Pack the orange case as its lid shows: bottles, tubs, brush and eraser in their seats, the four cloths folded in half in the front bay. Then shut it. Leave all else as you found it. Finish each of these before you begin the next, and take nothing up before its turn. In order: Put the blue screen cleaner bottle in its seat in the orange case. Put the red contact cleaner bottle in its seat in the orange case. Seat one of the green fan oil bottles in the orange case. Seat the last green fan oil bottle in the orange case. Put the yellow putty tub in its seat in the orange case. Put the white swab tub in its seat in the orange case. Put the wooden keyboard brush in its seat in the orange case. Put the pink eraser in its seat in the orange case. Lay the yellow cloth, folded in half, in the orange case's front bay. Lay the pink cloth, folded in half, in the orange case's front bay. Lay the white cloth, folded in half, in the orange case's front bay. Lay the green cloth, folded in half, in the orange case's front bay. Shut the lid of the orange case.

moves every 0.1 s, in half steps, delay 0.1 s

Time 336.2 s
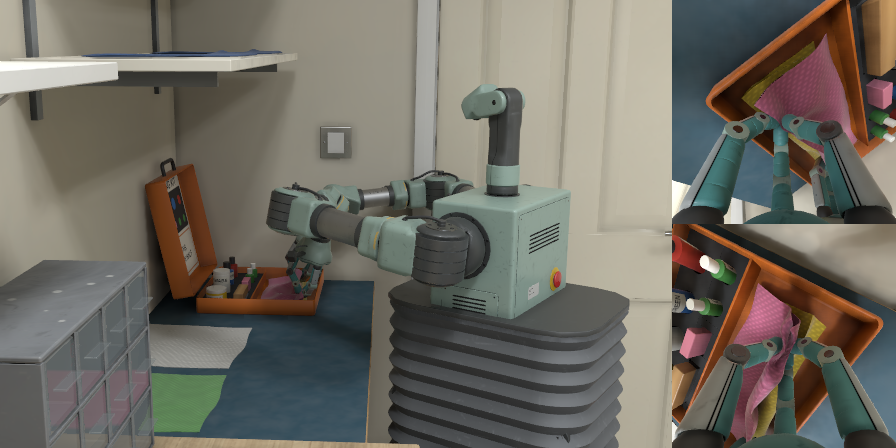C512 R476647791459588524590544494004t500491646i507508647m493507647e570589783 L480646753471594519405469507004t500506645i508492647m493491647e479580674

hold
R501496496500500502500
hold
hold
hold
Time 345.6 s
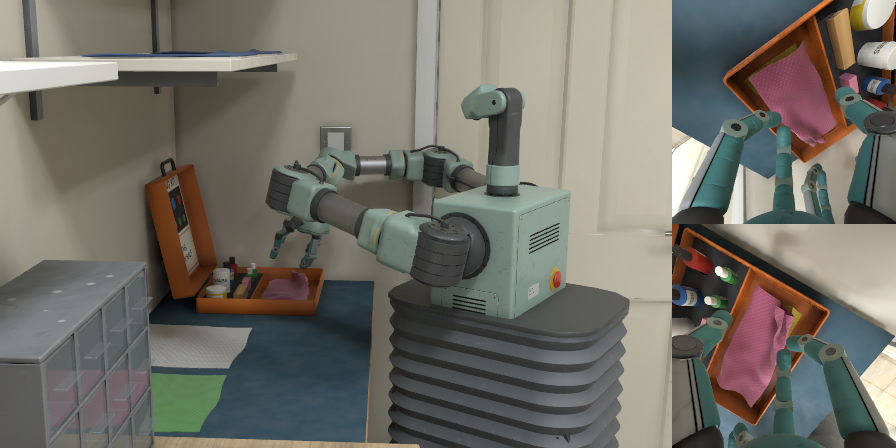C512 R482627792476594522596526494047t500429647i510506647m490505647e568572781 L480627752477595519403475506047t500570647i510494646m490494646e479569672

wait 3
L501498496
hold
R500498498
R496500499
R490504500502500502500
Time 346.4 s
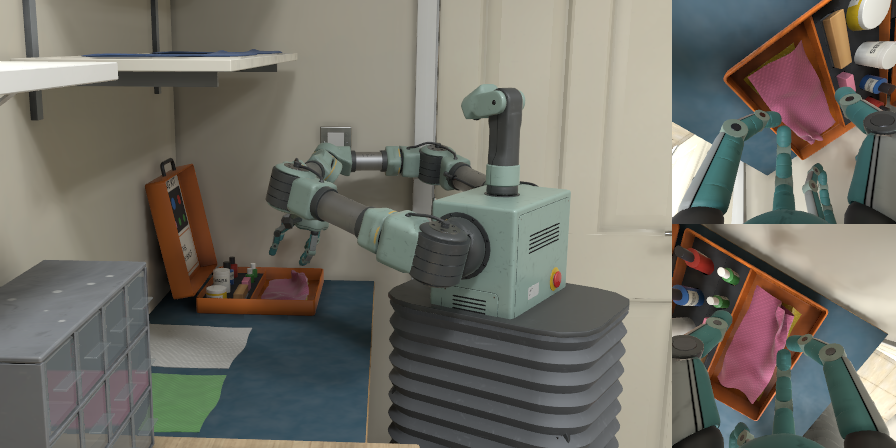C512 R482625792478595522597524494047t500429647i510506647m490505647e566570779 L479625752478596519403476506047t500570647i510494646m490494646e479568672

R482508501503500505500
R475512502503502507500
R469514505503502509500
R467514504503502509500
R467514504505500509500
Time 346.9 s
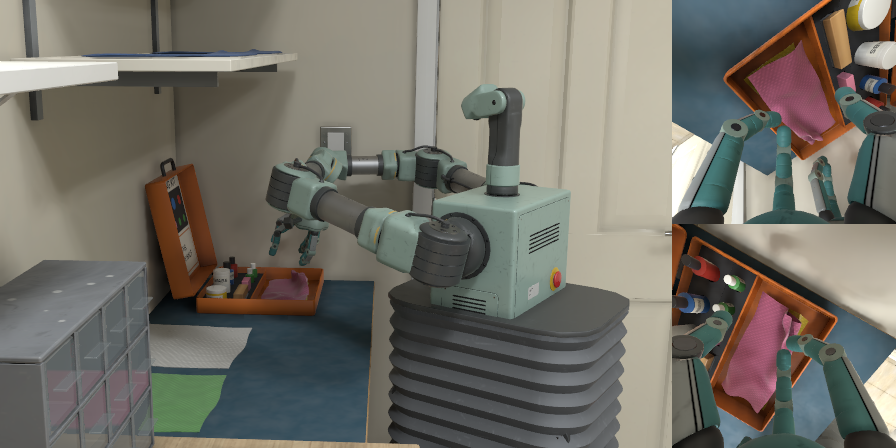C512 R477628793475594524596528493047t500429647i510506647m490505647e563573778 L479625752478596519403476506047t500570647i510494646m490494646e479568672

R467514504505500509500
R466514506505500509500
R467516504502500511500
R467516504504500511500
R469518505504500511500
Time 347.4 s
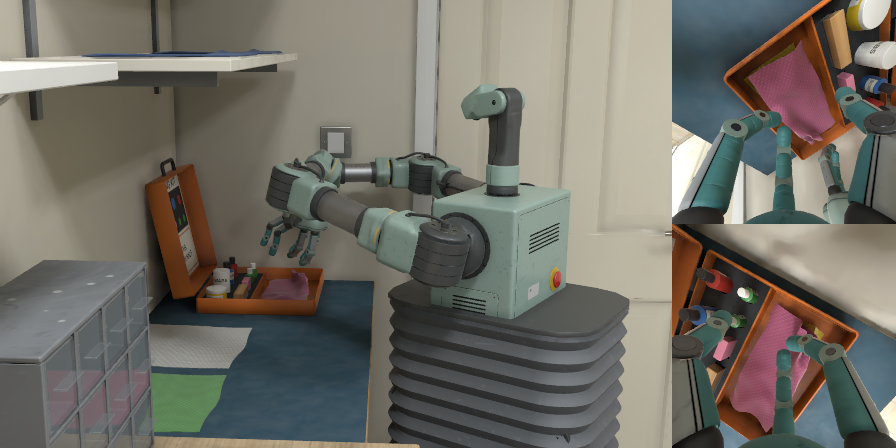C512 R470631795469592526594534494047t500429647i510506647m490505647e559577776 L479625752478596519403476506047t500570647i510494646m490494646e479568672

R473522503503500509500
R479528504501500506500
R483532503501500506500
R491536503501500506500
R498536500501500506500
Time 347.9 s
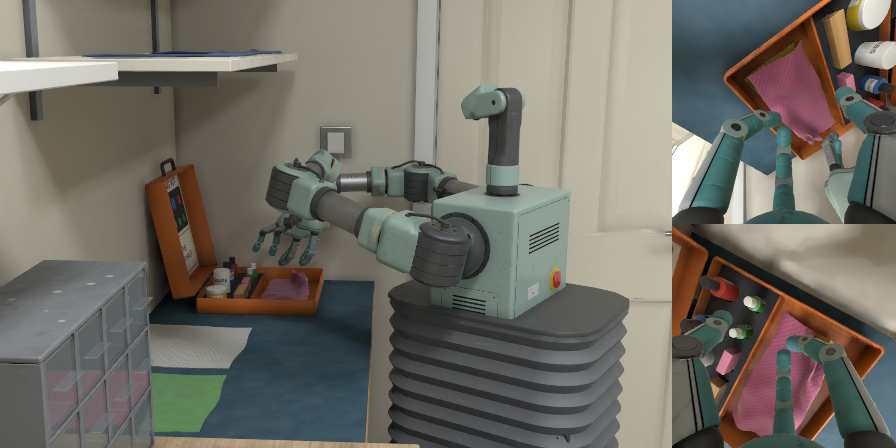C512 R464638796464589527592539494047t500429647i510506647m490505647e556583775 L479625752478596519403476506047t500570647i510494646m490494646e479568672

R506536499
R513534498501500504500
R519530497
R525528496
R531520495500500502500
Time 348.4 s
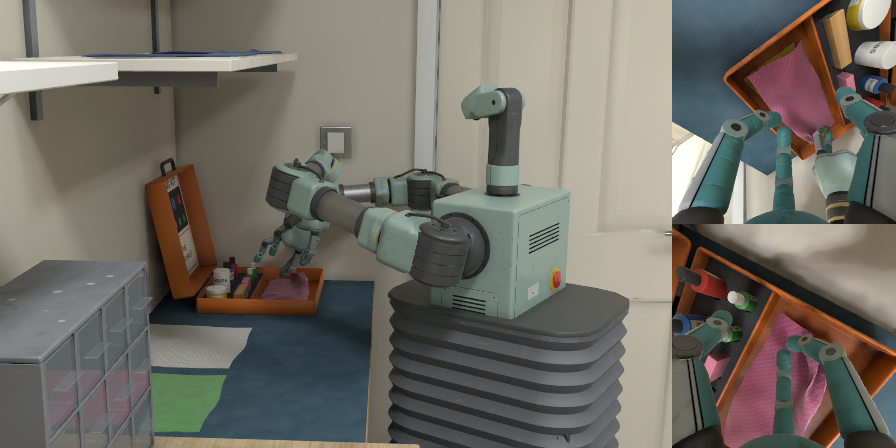C512 R466645797462588527591541494047t500429647i510506647m490505647e559587777 L479625752478596519403476506047t500570647i510494646m490494646e479568672

R537514496
R541506495
R541502495
R542498493
R542494493
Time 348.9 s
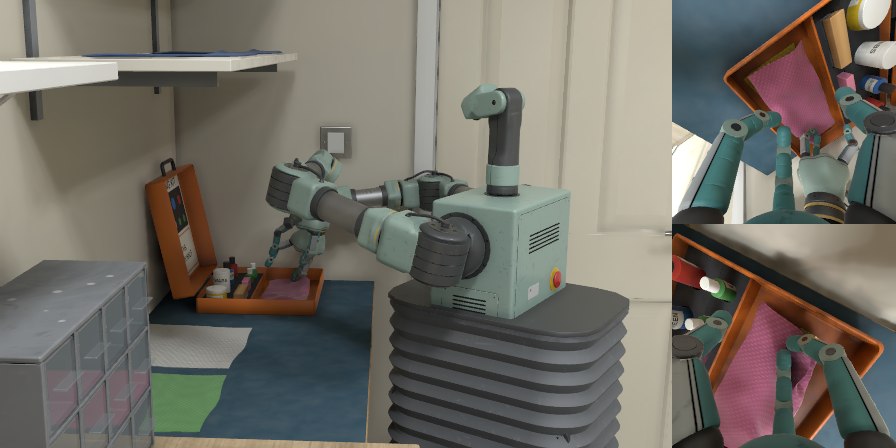C512 R473648796461588527591542494047t500429647i510506647m490505647e566589781 L480625752478596519403476506047t500570647i510494646m490494646e479568672

R540490493
R538484495
R532476493500500498500
R526468492501500496500
R520462491501500494500
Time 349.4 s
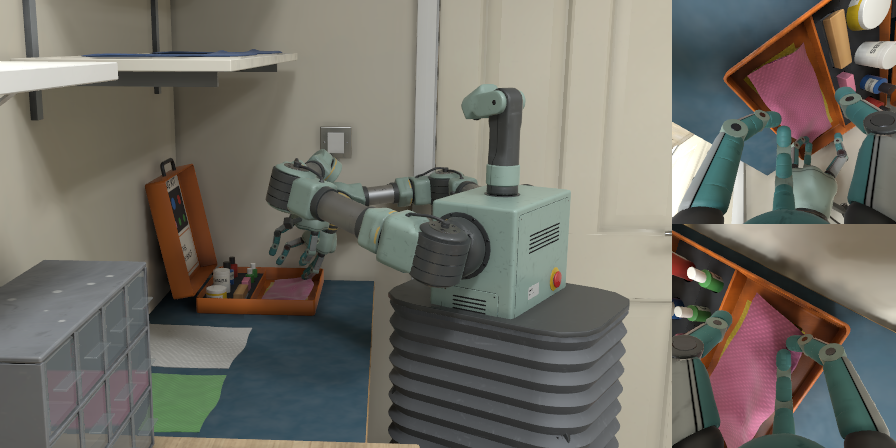C512 R481645795461588527591542494047t500429647i510506647m490505647e574586785 L480625752478596519403476506047t500570647i510494646m490494646e479568672

R514458490
R510456490499500494500
R504456491497500491500
R500456490496500487500
R498456489496500487500
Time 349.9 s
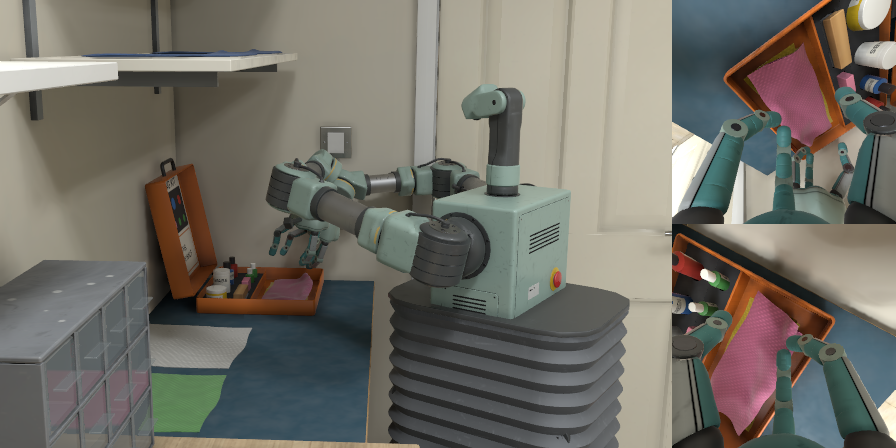C512 R483638794465590527592538494047t500429647i510506647m490505647e574581785 L479625752478596519403476506047t500570647i510494646m490494646e479568672

R496456489496500487500
R496456489496500487500
R496456489496500487500
R496460489498498487500
R495464491498498489500
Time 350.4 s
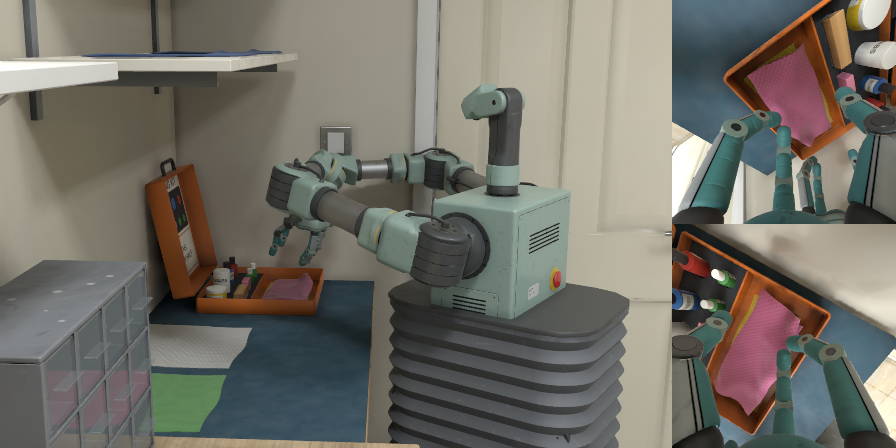C512 R482630793474593524596529493047t500429647i510506647m490505647e569574782 L479625752478596519403476506047t500570647i510494646m490494646e479568672

R497472491499500492500
R499480494499500494500
hold
R501494496
R501496496500500500500
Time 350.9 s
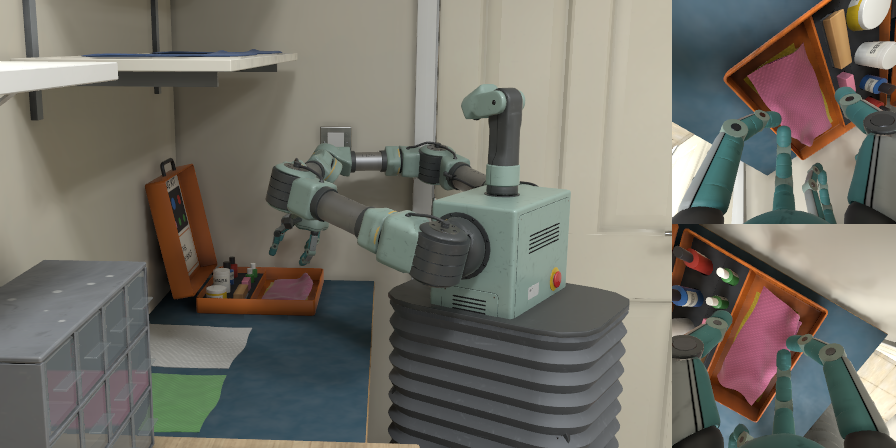C512 R482625792478595523597524494047t500429647i510506647m490505647e566570779 L479625752478596519403476506047t500570647i510494646m490494646e479568672

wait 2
R502496490500502500500 L498498489498502498500
R502496480498506498500 L494498479498506498500
R503496462495512495500 L484496463497512495500
R503496448493518493500 L477496449495516493500
R504496434491520492500 L470496438492522490500
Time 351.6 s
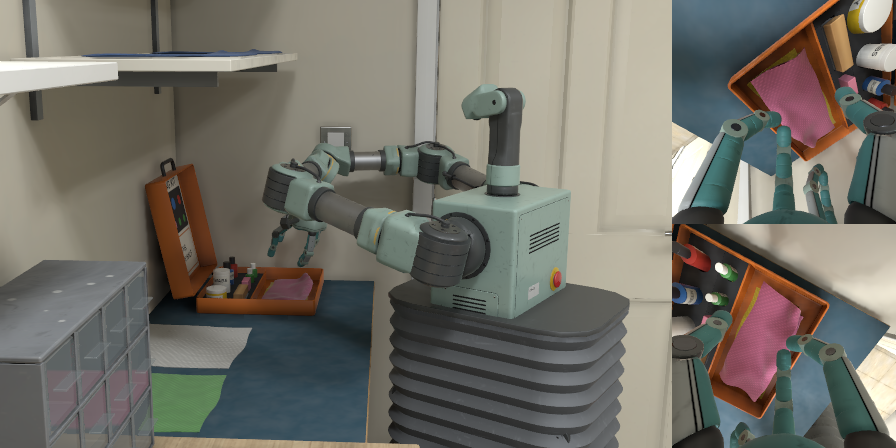C512 R482625789481596522597522489047t500429647i510506647m490505647e565570778 L478625749480596518403478510047t500570647i510494646m490494646e477568670

R503496427489522492500 L470496432490524490500
R503496423487524492500 L468496431490526490500
R504494421487526492500 L470496432489526492500
R504494421487526492500 L468496431489526492500
R504496419487526492500 L468496431489526492500
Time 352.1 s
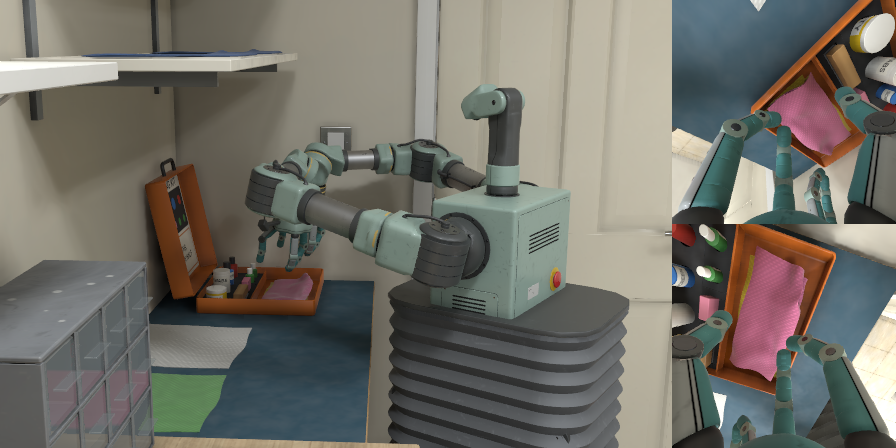C512 R483625774489598517595515472047t500429647i510506647m490505647e560568775 L472625736489598514405485528047t500570647i510494646m490494646e470567658

R504496419487526492500 L470494432489526492500
R504498419487526494500 L469496434487526492500
R504496419485526493500 L471496434487526494500
R504496419485526495500 L471498436487526494500
R503496423485524495500 L472496440489524494500
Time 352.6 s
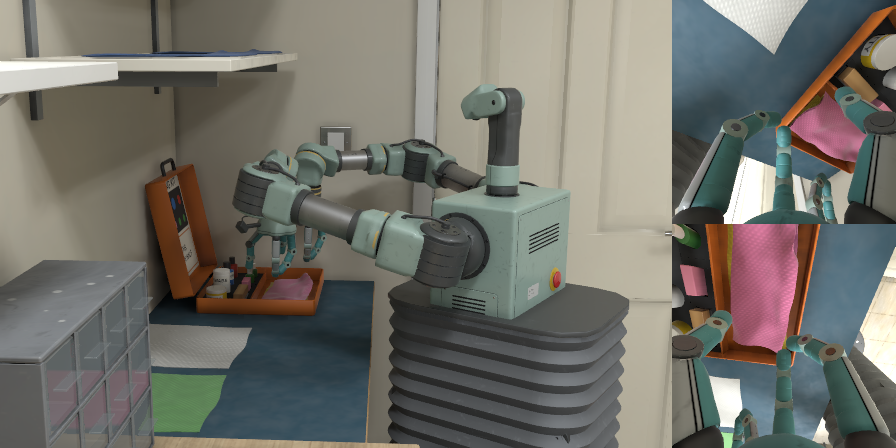C512 R483625757496600509588507454047t500429647i510506647m490505647e554567770 L465625722496600507412493546047t500570647i510494646m490494646e465566648

R505496428487522496500 L475496445489522494500
R505498440489518496500 L480496454491518496500
R504498456492514497500 L488496467492514499500
R503498474 L493498481
R502498488498504500500
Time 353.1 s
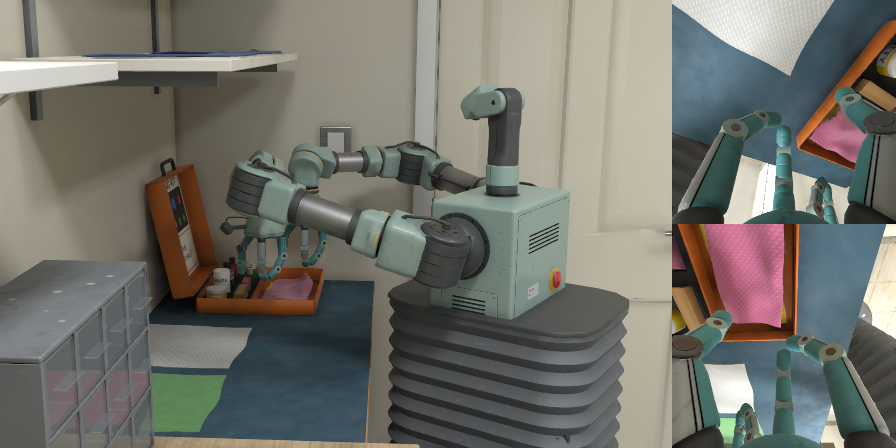C512 R483625745500600501581501442047t500429647i510506647m490505647e550569768 L460625713500600501419499558047t500570647i510494646m490494646e463564642

L501498496498502500500
L502496498
hold
hold
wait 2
R504498501 L502498500
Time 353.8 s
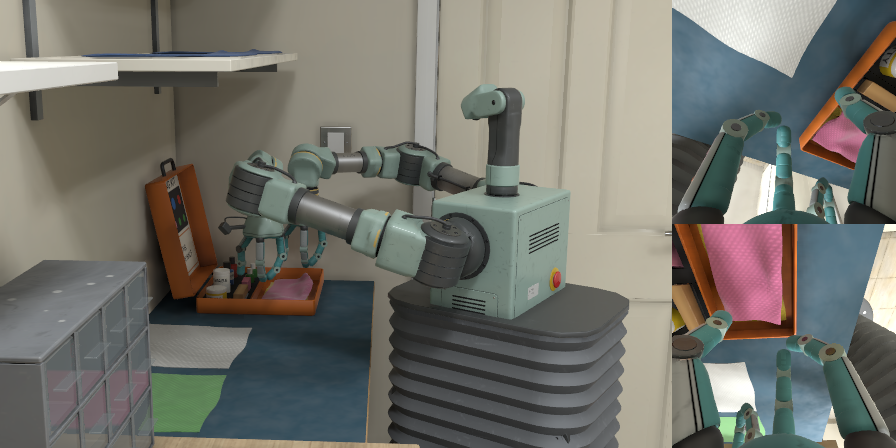C512 R483625744500600500581500441047t500429647i510506647m490505647e550569767 L460625712500600500419500559047t500570647i510494646m490494646e463563641

hold
hold
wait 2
B500499503
B502496512
B504492526
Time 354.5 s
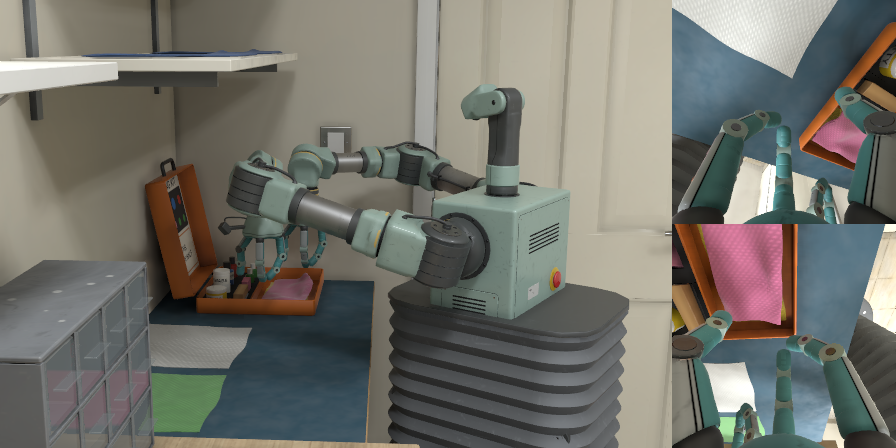C512 R483625744500600500581500441047t500429647i510506647m490505647e550569767 L460625712500600500419500559047t500570647i510494646m490494646e463563641

B505488540
L502498502 B507485553
B509482562
B510480570
B510479574
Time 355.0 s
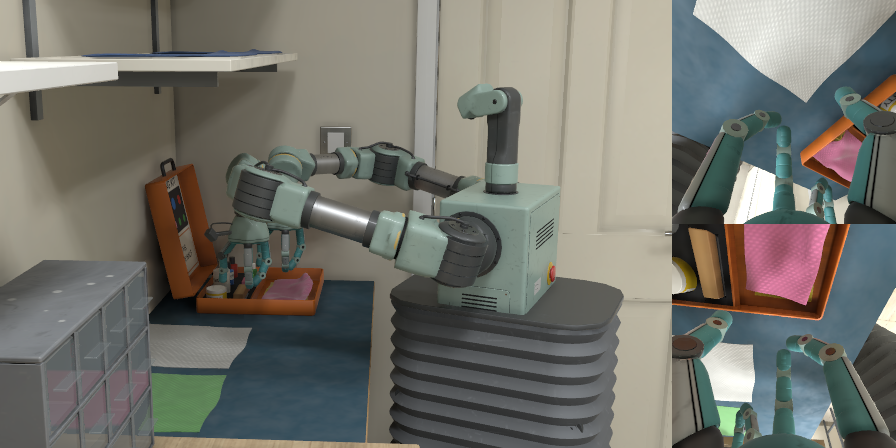C512 R469625732500600500590500457047t500429647i510506647m490505647e533569767 L452625696500600500410500543047t500570647i510494646m490494646e468563630

B511478576
B511478575
B510479572
B509481565
B508484555
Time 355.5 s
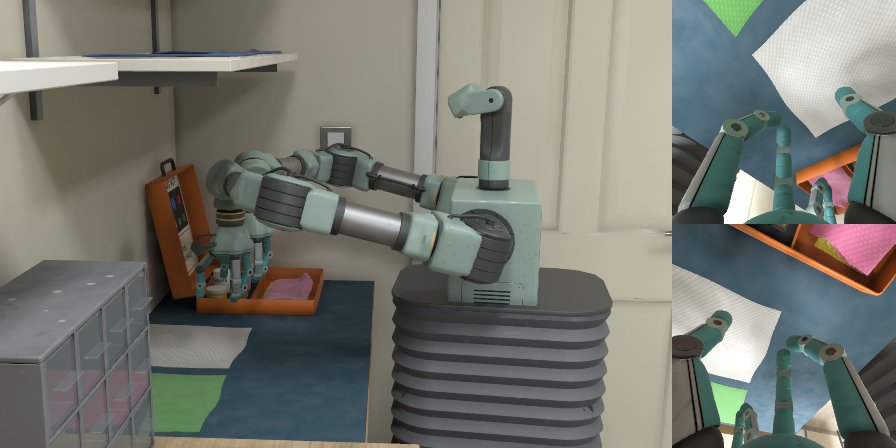C512 R452625708500600500599500485047t500429647i510506647m490505647e501569759 L446625669500600500401500515047t500570647i510494646m490494646e482563608

B506488544
B504491531
B502495517
hold
hold
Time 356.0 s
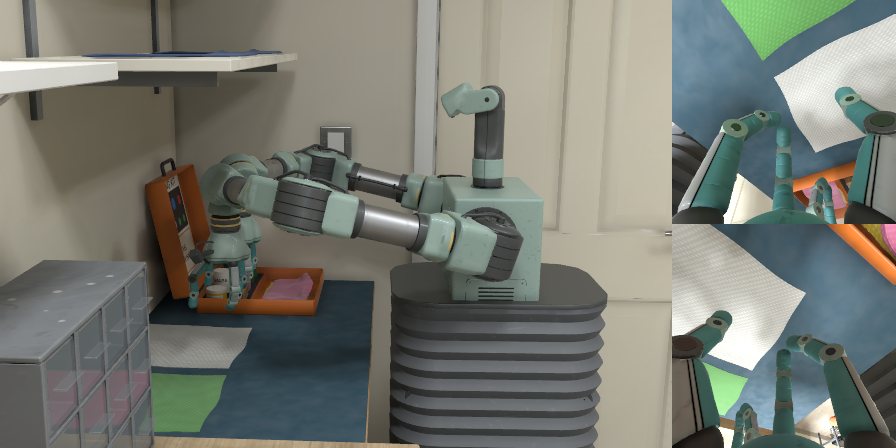C512 R448625699500600500600500495047t500429647i510506647m490505647e491569755 L446625659500600500400500505047t500570647i510494646m490494646e488563602

hold
hold
hold
R496500501 L496500501
R489504502 L489504502
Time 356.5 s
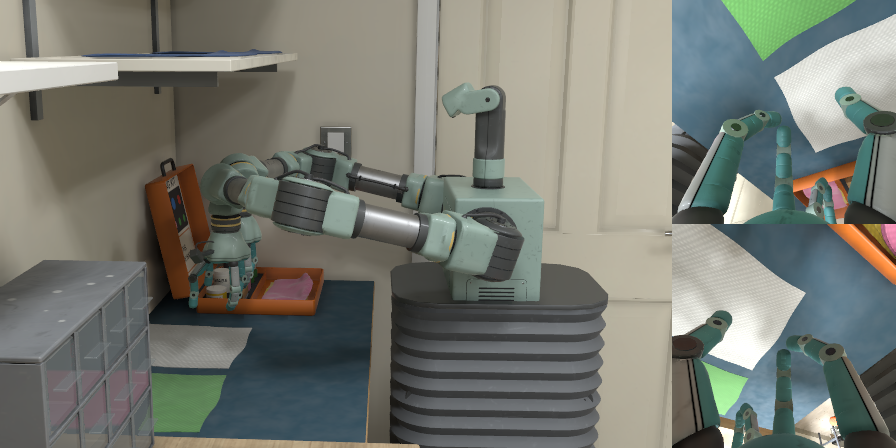C512 R448625699500600500600500494047t500429647i510506647m490505647e491569755 L446625659500600500400500505047t500570647i510494646m490494646e487563602

R479510506 L477510504
R466516508500502500500 L464516506500502500500
R458520509 L454522508
R452524510 L449524511
R450524509500502500500 L445526511500502502500
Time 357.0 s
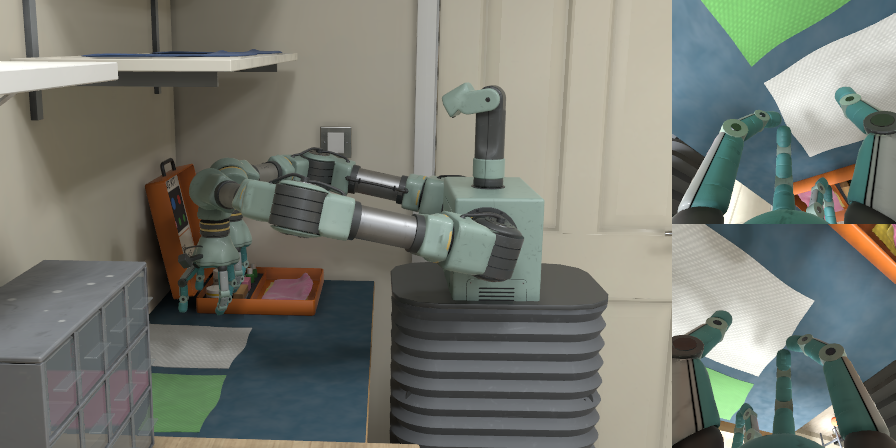C512 R442628700500600500600500494047t500429647i510506647m490505647e490571752 L439628660501600500400501506047t500570647i510494646m490494646e486565606

R449526511 L447524511
R452524510500502502500 L450524509500502502500
R456522508500502502500 L454522508500502502500
R464516508 L462518507
R475512506 L475512506
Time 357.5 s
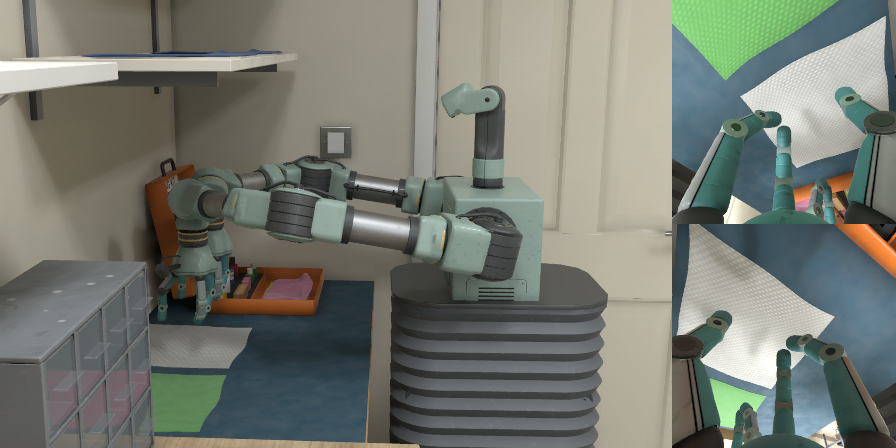C512 R431633702500600500600500492047t500429647i510506647m490505647e488574745 L428633663500600500400500508047t500570647i510494646m490494646e483570617

L487504504
hold
hold
hold
hold
hold
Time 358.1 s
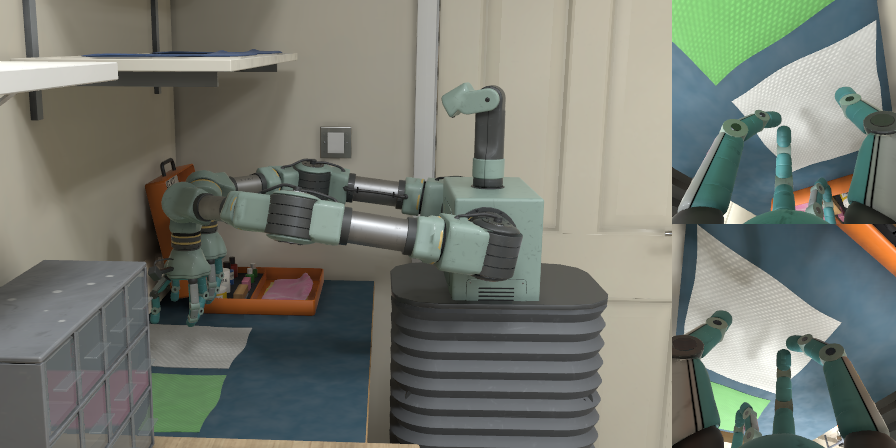C512 R428635702500600500600500492047t500429647i510506647m490505647e488576742 L425635663500600500400500508047t500570647i510494646m490494646e483572621

hold
L504498499
R504498501
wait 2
R504502501 L504502499
R504506501 L502508498502502500500
R504514501500502500500 L502516500
R504522501 L502522500
R506528501 L502528500500502500500
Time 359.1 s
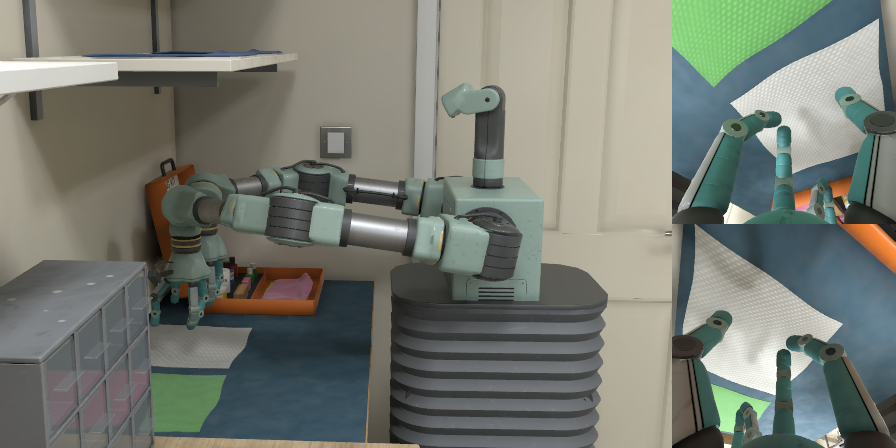C512 R428637703500600500600500492047t500429647i510506647m490505647e488577742 L425637663500600500400500509047t500570647i510494646m490494646e482574621

R506532503500502500500 L502530500
R506534503 L504534503500502500500
R506534501500504500500 L504534503500502500500
R506534501 L504534503500504500500
R506534501 L502532500
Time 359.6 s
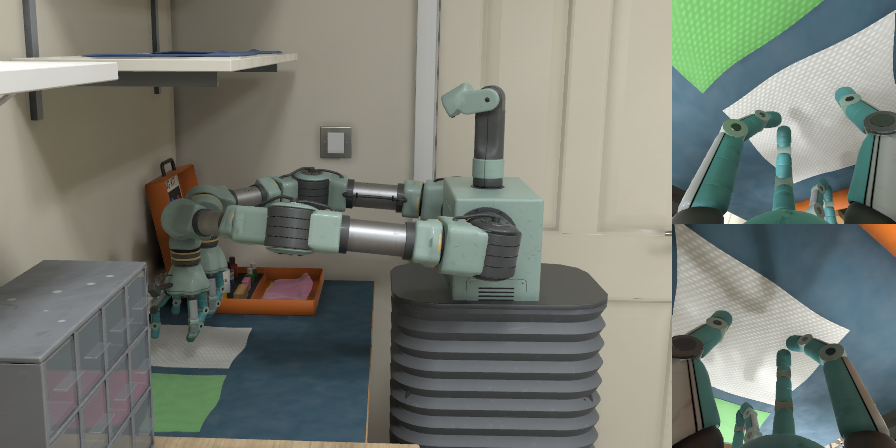C512 R429644703500600500599500490047t500429647i510506647m490505647e487582743 L425644664500600500401500510047t500570647i510494646m490494646e482578621

R506532501500502502500 L502532500
R506530501500502502500 L502528500500502500500
R506522501 L504524501
R504516501500502500500 L504516501
L504508501
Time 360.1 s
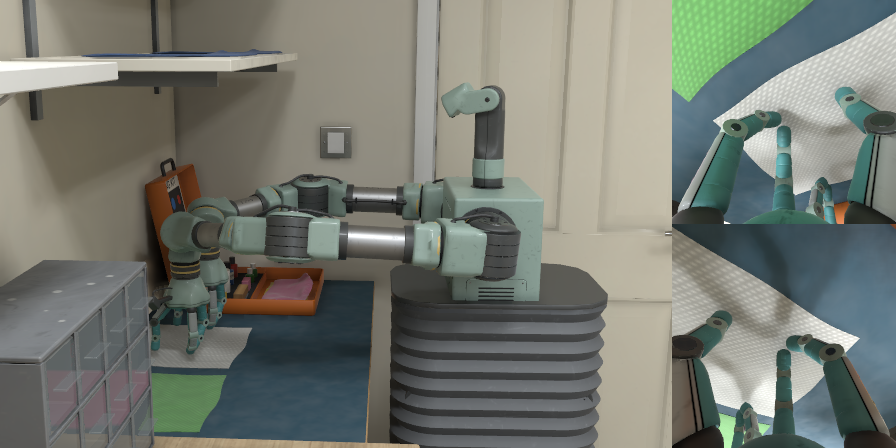C512 R429650703500600500599500489047t500429647i510506647m490505647e487585744 L425650664501600500401501512047t500570647i510494646m490494646e481582622

hold
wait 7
R504498499 L504500499
R504502499 L504502499
R504506499 L504506499
R504508501 L502506498
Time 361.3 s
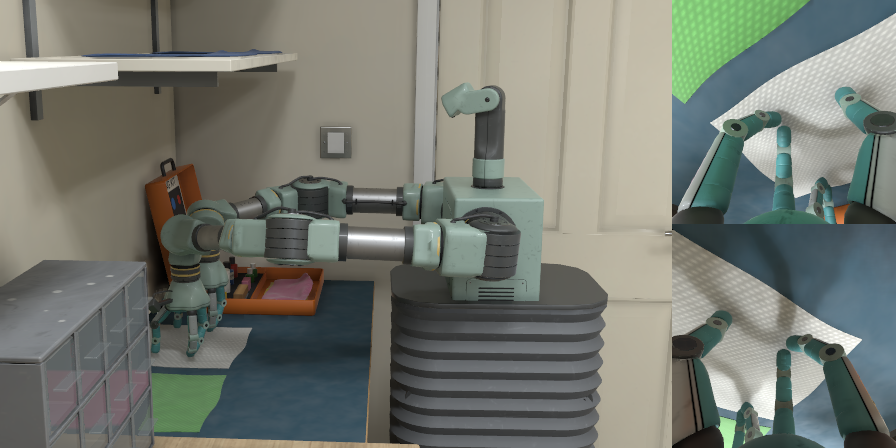C512 R429651703500600500599500488047t500429647i510506647m490505647e487586744 L425651664501600500401501512047t500570647i510494646m490494646e481583622

R504506501 L502508498
R504506501 L504508501
R504506501 L504508501
R504508501 L506506499
R504508501 L504506499
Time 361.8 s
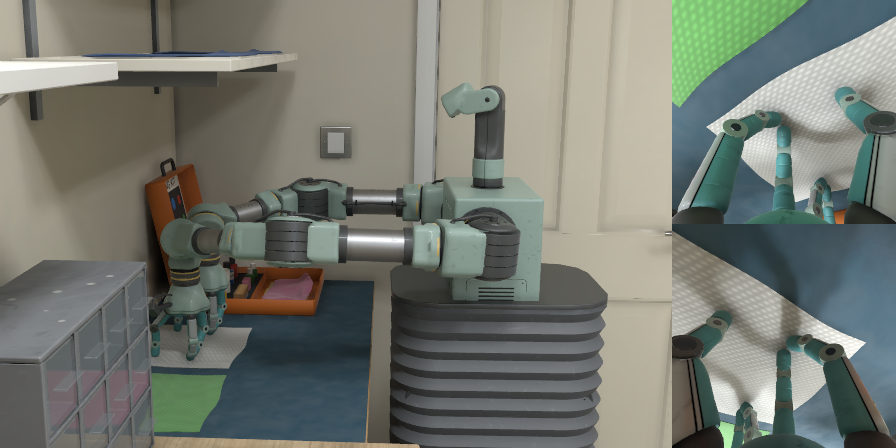C512 R429653703500600500599500488047t500429647i510506647m490505647e487587743 L424653664501600500401501512047t500570647i510494646m490494646e481584623

R504508501 L504508499
hold
Rm500501500
hold
hold
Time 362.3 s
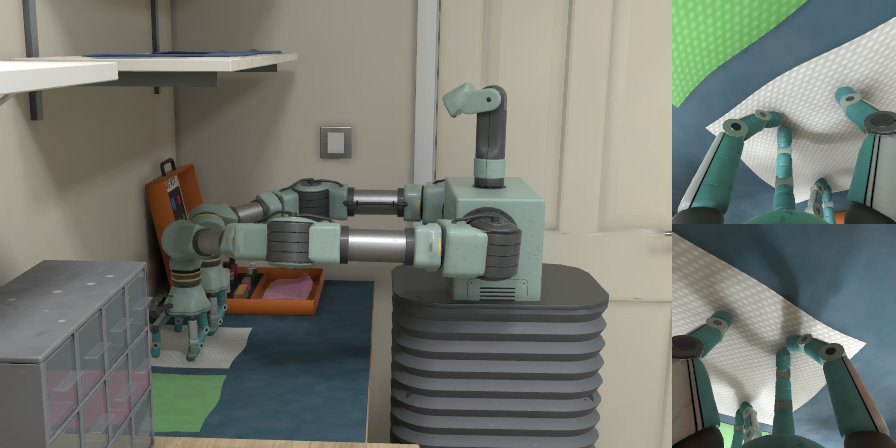C512 R429654703500600500599500488046t500429647i510505646m490505646e487588743 L425654664500600500401500512047t500571647i510494646m490495646e481585623

Rt500523502
Rt500527502
Rt500526501
Rt500524498
hold
hold
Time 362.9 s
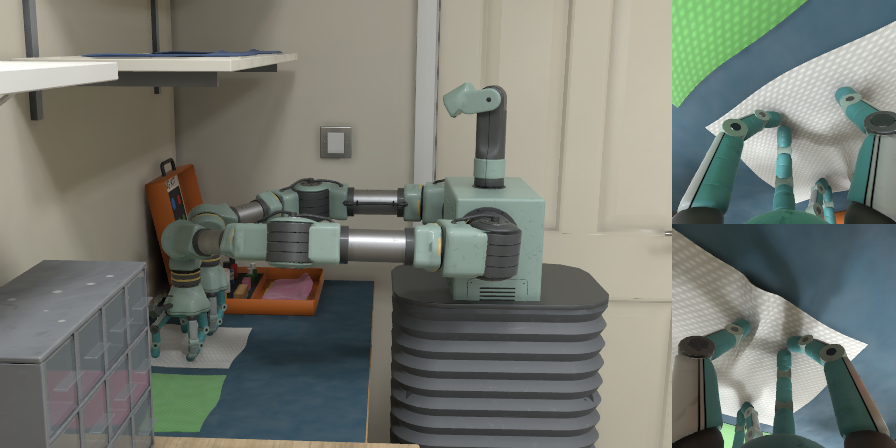C512 R429653703499600500599501488032t500451649i509507647m490506646e487588743 L424654664500600500401500512047t500571647i510494646m490494646e481585623

hold
hold
hold
Lt500477502i495503500m505502500
Lt500474502
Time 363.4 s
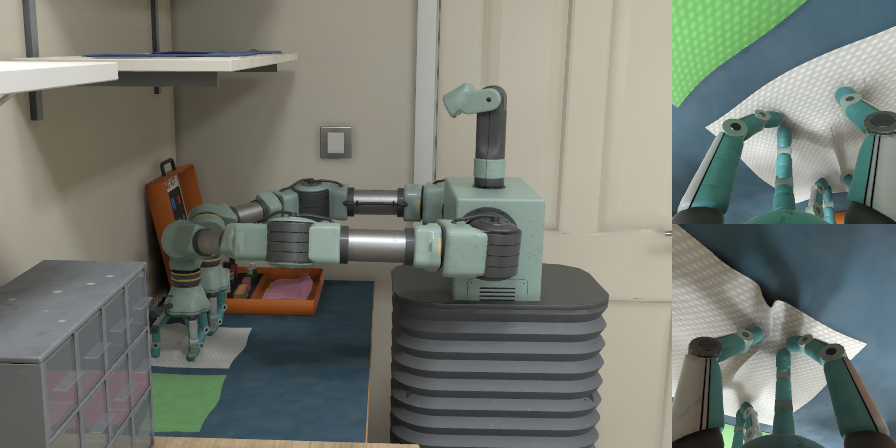C512 R429654703499600500599501488023t500464647i510506646m490505646e487588743 L424654664500600500401500512047t500570647i510494646m490495646e481585623

Lt500476501
Lt500479501m503502499
Lt500480500
Lt500481500
Lt500480499i498501499
